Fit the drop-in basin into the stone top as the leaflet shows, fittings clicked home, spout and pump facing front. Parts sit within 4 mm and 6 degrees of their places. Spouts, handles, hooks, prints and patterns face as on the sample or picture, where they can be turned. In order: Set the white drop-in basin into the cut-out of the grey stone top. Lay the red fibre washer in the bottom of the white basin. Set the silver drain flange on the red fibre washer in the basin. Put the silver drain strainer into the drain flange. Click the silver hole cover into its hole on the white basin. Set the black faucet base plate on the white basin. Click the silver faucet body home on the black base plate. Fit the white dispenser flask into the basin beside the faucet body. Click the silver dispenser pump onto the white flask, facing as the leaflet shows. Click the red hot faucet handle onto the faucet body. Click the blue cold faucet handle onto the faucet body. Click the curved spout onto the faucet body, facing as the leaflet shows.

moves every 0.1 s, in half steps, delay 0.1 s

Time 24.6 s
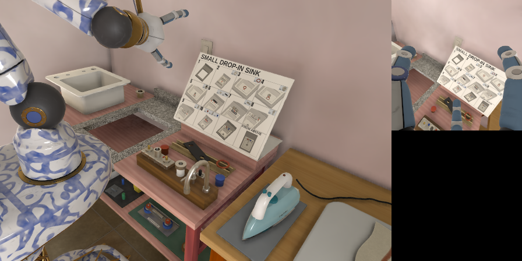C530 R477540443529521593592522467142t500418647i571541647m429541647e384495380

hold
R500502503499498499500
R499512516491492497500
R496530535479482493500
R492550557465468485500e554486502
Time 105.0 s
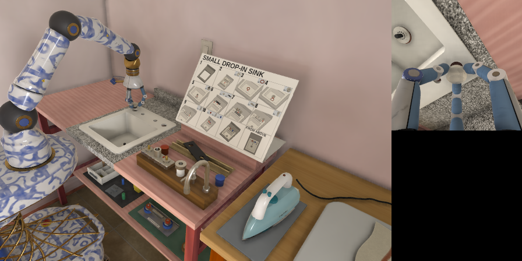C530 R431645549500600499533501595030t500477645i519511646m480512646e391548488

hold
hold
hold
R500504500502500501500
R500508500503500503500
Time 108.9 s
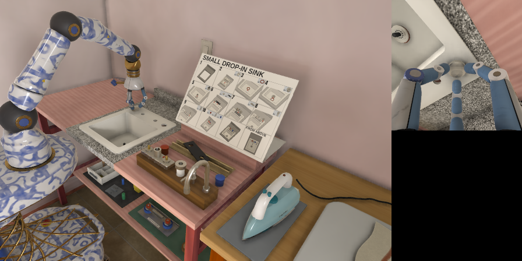C530 R432646549500600500533500594029t500478646i520511646m480512647e392549488

Rt500503501i498499501m503498501
Rt500502501
Rt500504500i497498500m503498500
Rt500505498i494496498m506496497
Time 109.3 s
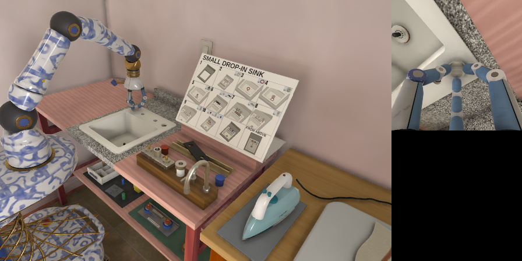C530 R432646549500600500533500594023t500481647i517510647m483510647e392549488

Rt500512495i486492493m515491492
Rt500499500i500499500m501500500
R498506499t500502499i496498498m504498498
R498514499t500494503i506503504m493504504
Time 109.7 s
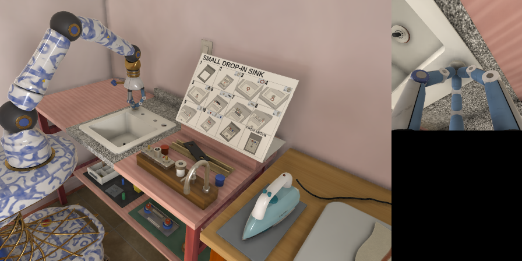C530 R432646549500600500533500594007t500487644i510506644m491505644e392549488

R500520500t500497502
R501522498i505503503m494504503
R501530498t500497502i506504504m492505504
R501536498t500496502i507504504m491505504
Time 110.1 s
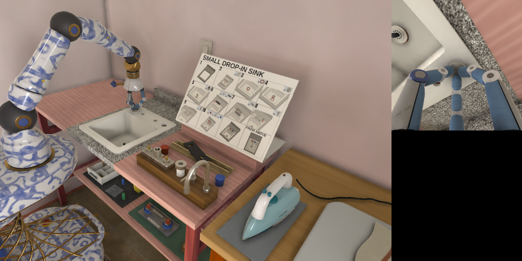C530 R432648549500600500533500595008t500486645i510506643m491505643e392549488

R502538501t500495503i508505505m490506505
Ri509505506m489506506
Rt500497501i505503503m495503503
Rt500501500i500500501m500500501
R503534500t500502500i499499501
R501514498m501500501
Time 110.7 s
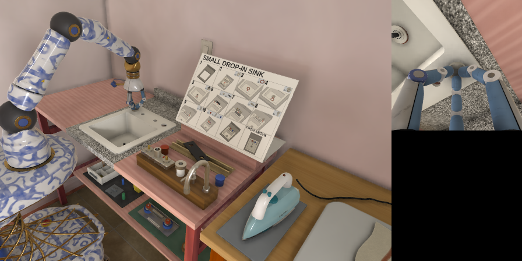C530 R432648549500600500533500595009t500485644i510506643m491505643e392549489

R503490497500500500500i499500501
R512470476503496497500t500496501i505503502m495503502
R524454450505492494500t500483502i516509503m483510503
R534464426509490489500t500476502i524514503m475514503
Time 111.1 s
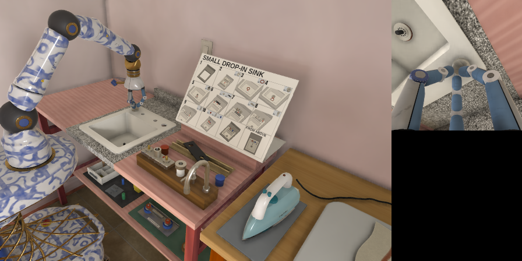C530 R434644546501600501531498595013t500484645i512507644m489507644e391547486

R541482412512486486500t500479501i520512502m479512502
R544492403513482482500m487507500
R546494400510482479500
R548496401507480477500
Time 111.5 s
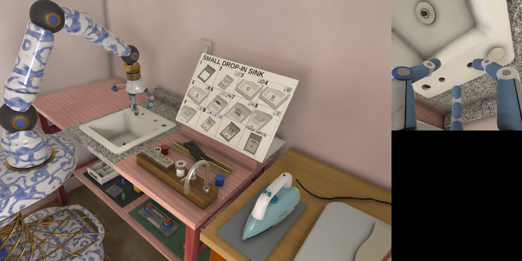C530 R443640527512599511519487597063t500460647i534520647m466520647e386539472

R549500405504478477500
R554500409500478479500
R558498410494480479500
R564500413490478484500
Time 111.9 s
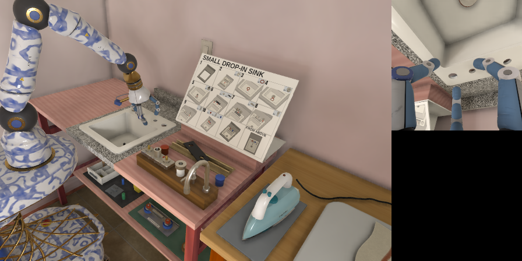C530 R455639507526595516501483599065t500459647i535520647m464520646e381535461

R567500418486478488500
R573500421484478494500
R573498423483478498500
R578498427483478504500
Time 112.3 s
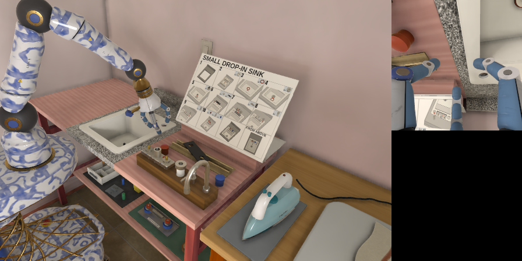C530 R470639489530595511484493598066t500459647i535520647m464520646e385536457

R583498431484478510500
R587498432484480515500
R586498434486480520500
R587500435489480522500
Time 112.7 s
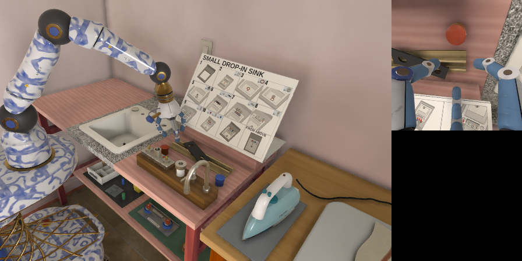C530 R487639473520598504468502595066t500459647i535521647m464520646e400543454

R589500436492482522500
R586500439494486519500
R578500443497488516500
R559508456498492509500
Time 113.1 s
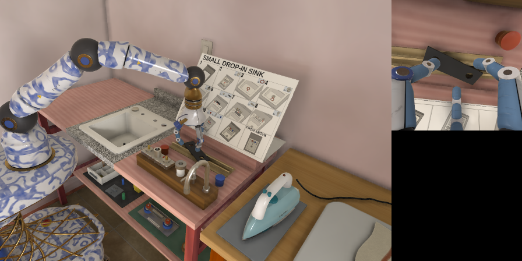C530 R505639460503600501456501590066t500459647i535521647m464520646e421560450

R540516471499496504500
R520510488
hold
hold
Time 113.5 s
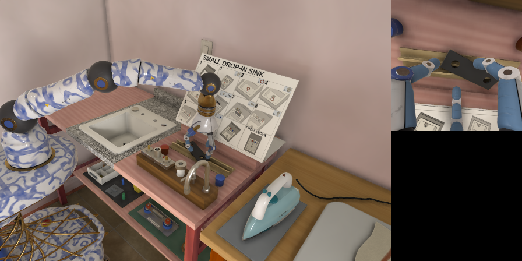C530 R512641454499600500453499588066t500459647i535521647m464520646e431576449

hold
R500500500
hold
R500508500
R501524498
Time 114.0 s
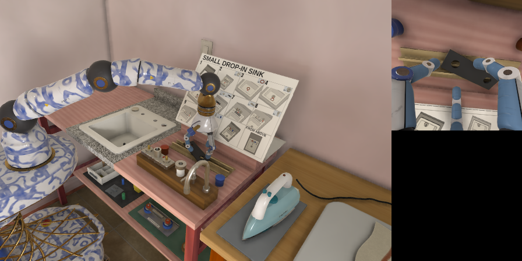C530 R512641454500600500453500588066t500459647i535521647m464520646e431575449

R501536498
R500538500500502500500
R500528500t500502499i498498499m501500500
R502514501t500505499i493496498m506497499
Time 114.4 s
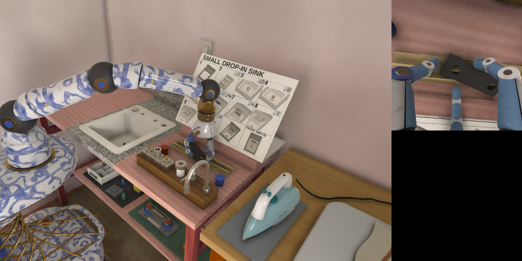C530 R512647454500600500453500588066t500459647i535521647m464520646e432577448

Rt500501500i499499500m501500500
R502498501t500504499i495497499m505497499
Rt500501501i499499501m501499501
Rt500504500i496498500m503498500
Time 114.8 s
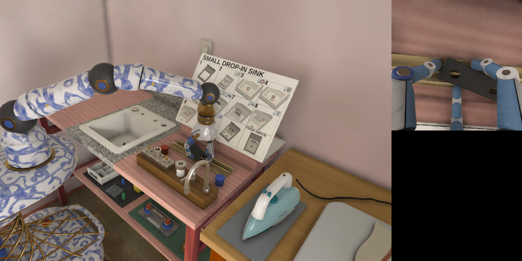C530 R513649454500600500454500589058t500462646i531518646m467519646e432577448

Rt500504501i497498501m503498501
Rt500505500i496498500m504498500
Rt500502499i497498499m503499499
Rt500507497i490494496m510494496
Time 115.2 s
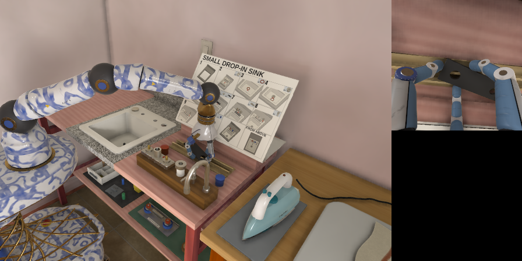C530 R513649454500600500454500589052t500466647i529517647m470517647e432577448

Rt500513496i483490493m517490494
Rt500515495i481489492m519489492
Rm519490493
Rt500512496
Rt500512496i481491492
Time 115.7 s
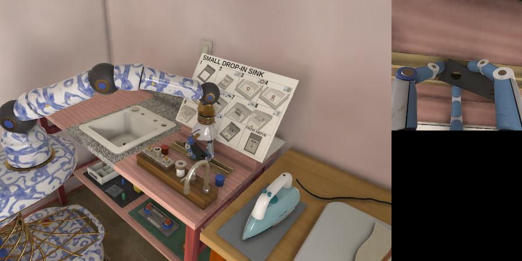C530 R513649454500600500454500589047t500469646i527515646m471516646e432577448

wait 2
R500478500
R497456503500498497500
R475448520499496492500
R449454538500494484500
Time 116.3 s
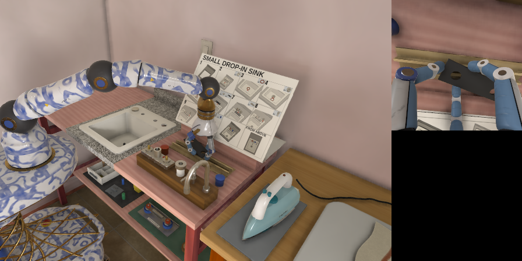C530 R512644455502600500453501588047t500469646i527515646m471516646e431575449

R425464554502492476500m520492493
R411480561505490470500
R403492567505488470500
R405500568505486473500
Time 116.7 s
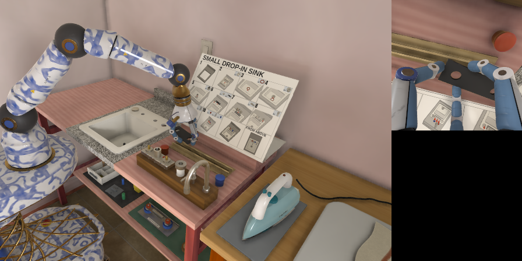C530 R497637467521598503449509585047t500469646i527515646m472516646e411551450

R409502572506484481500
R415502575505484488500
R424502582503484500500i480492492
R433500587501484508500
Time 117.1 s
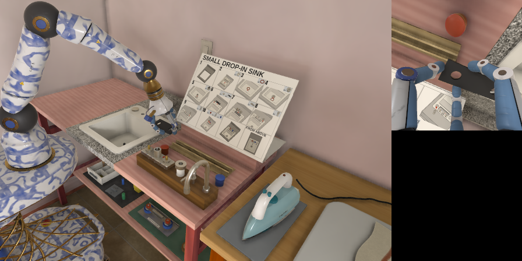C530 R478637483534594509441514579047t500469646i527515646m472516646e392538453

R443500594498484517500
R451500597495484525500
R461502604491486529500
R467504606487488531500
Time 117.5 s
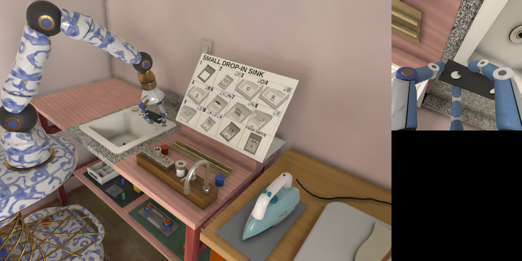C530 R466637504520598509431507572047t500469646i527515646m471516646e391538459

R471510602487490528500
R476520587489492522500
R484532555494494513500
R492540528i480493492
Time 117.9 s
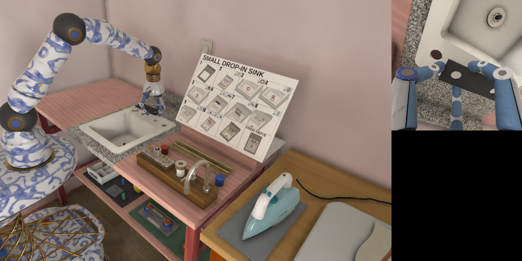C530 R459641523501600501425500566047t500469646i527515646m471516646e402547471

R498526509
R500510503500500500500
R500500500
hold
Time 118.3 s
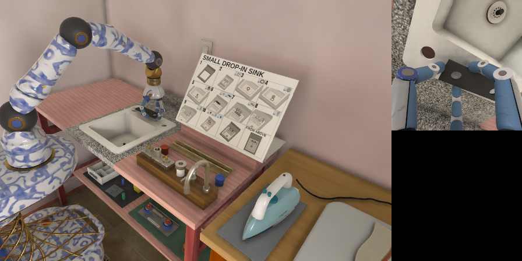C530 R459645526500600500425500566047t500469645i526516646m471516646e405550474

hold
R501504498502500501500
R503508497503502500500m521492492
R504510495503504500500
R504508495
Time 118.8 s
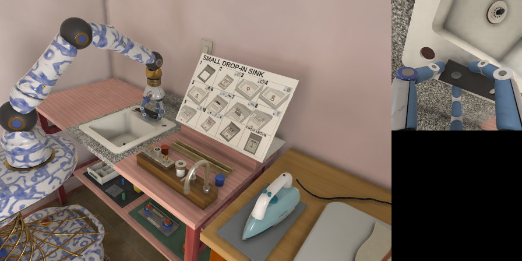C530 R459646525500600500425499566047t500469645i526516646m471516646e405550474

R503510497502502501500
R501512498
R500512500
R500510500
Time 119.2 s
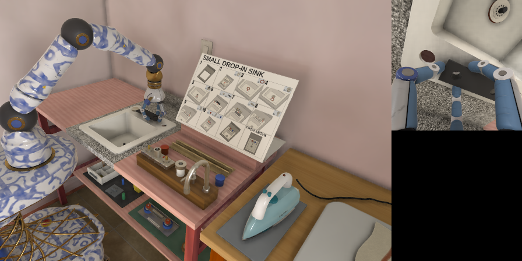C530 R459648525499600502426498567047t500469645i526516646m471517646e406551473

R500510500
R500500500
hold
hold
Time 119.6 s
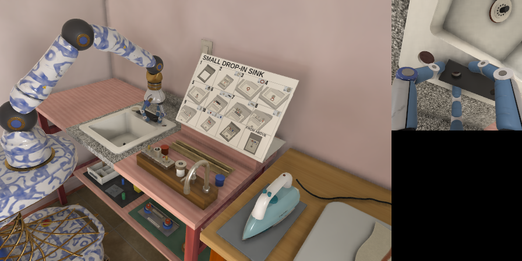C530 R459650525500600502426498567047t500470645i526516646m471517646e406551474

hold
Rt500510497m521493492
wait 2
R501498498
hold
R500498497i480493492m522492491
